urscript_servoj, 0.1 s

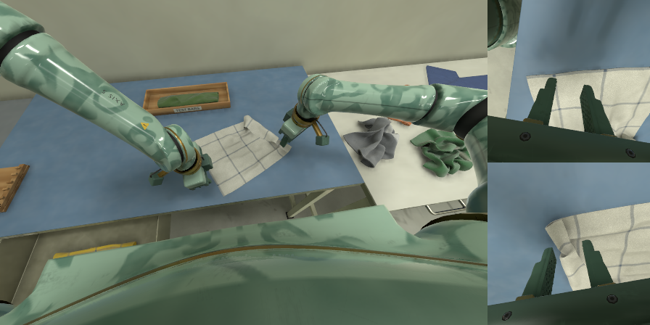R joints 74 53 -87 117 95 -92 61, 423 -212 941, 13 7 -99, -53 84 -1, 35. L joints 120 8 -144 128 71 -39 55, 335 76 935, 14 -13 -98, 98 13 12, 31. Torso joints 384. Base. Camera 115 -10 1402, 47 -7 -88, -15 -99 0
servoj([1.2861, 0.9200, -1.5157, 2.0390, 1.6505, -1.6021, 1.0565]) # right
rq_move(175) # right
servoj([2.0914, 0.1457, -2.5053, 2.2388, 1.2474, -0.6876, 0.9566]) # left
rq_move(182) # left
set_torso([0.384])
set_base([0.000, 0.000, 0.0000])

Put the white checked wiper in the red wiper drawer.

servoj([1.2972, 0.8980, -1.5288, 2.0677, 1.6600, -1.6257, 1.1333]) # right
rq_move(168) # right
servoj([2.1235, 0.2455, -2.5411, 2.1520, 1.5638, -0.5870, 0.3445]) # left
rq_move(173) # left
